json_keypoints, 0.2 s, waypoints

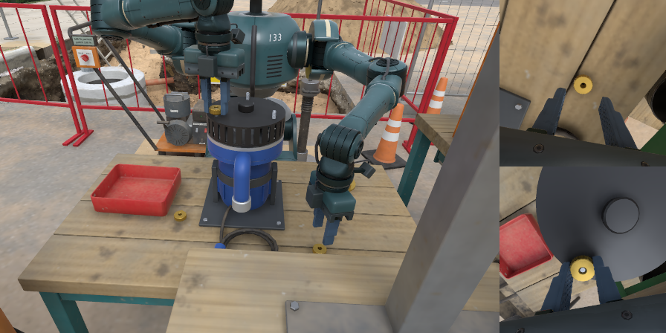R 469 -68 1003, 0 0 -100, 25 97 0, 27. L 603 171 789, 0 0 -100, 97 25 0, 44. Base. Camera 1110 24 1260, -85 -2 -53, -4 100 3
{"right": {"points": [469.3, -68.1, 1122.9, 463.5, -90.8, 1002.9, 475.4, -45.3, 1002.9]}, "left": {"points": [602.9, 171.8, 909.0, 634.0, 179.3, 789.0, 572.1, 163.2, 789.0]}, "base": [0.0, 0.0, 0.000]}

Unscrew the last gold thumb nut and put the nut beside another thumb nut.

{"right": {"points": [468.3, -68.1, 1121.8, 468.9, -78.1, 1001.8, 467.9, -58.0, 1001.8]}, "left": {"points": [602.7, 172.3, 908.7, 633.8, 179.3, 788.7, 571.9, 163.3, 788.7]}, "base": [-0.6, -0.1, 0.000]}
